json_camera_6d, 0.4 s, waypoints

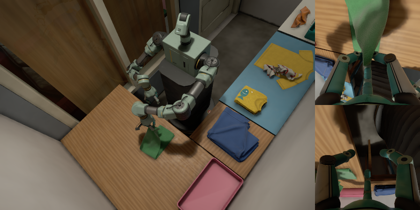R -23 -37 1552, 33 59 73, 93 -34 -14, 67, tips 0 -42 147, 36 21 147, -36 21 147. L -36 158 1373, 36 58 73, -91 5 41, 3, tips 0 11 147, 5 -9 142, -7 -3 147. Base. Camera 2204, -16 -45 -88
{"right": {"position": [-0.023, -0.037, 1.552], "rotation": [-0.165, -0.730, 0.663, 0.930, -0.339, -0.142], "gripper": 0.067, "thumb": [0.000, -0.042, 0.147], "index": [0.036, 0.021, 0.147], "middle": [-0.036, 0.021, 0.147]}, "left": {"position": [-0.036, 0.158, 1.373], "rotation": [-0.195, 0.815, -0.546, -0.913, 0.053, 0.405], "gripper": 0.003, "thumb": [0.000, 0.011, 0.147], "index": [0.005, -0.009, 0.142], "middle": [-0.007, -0.003, 0.147]}, "base": [0.000, 0.000, 0.000]}

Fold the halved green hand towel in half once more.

{"right": {"position": [-0.023, -0.037, 1.552], "rotation": [-0.165, -0.730, 0.664, 0.930, -0.339, -0.142], "gripper": 0.067, "thumb": [0.000, -0.042, 0.147], "index": [0.036, 0.021, 0.147], "middle": [-0.036, 0.021, 0.147]}, "left": {"position": [-0.034, 0.172, 1.360], "rotation": [-0.234, 0.821, -0.521, -0.896, 0.027, 0.444], "gripper": 0.028, "thumb": [0.000, -0.018, 0.128], "index": [-0.017, 0.010, 0.122], "middle": [0.026, 0.015, 0.116]}, "base": [0.000, 0.000, 0.000]}
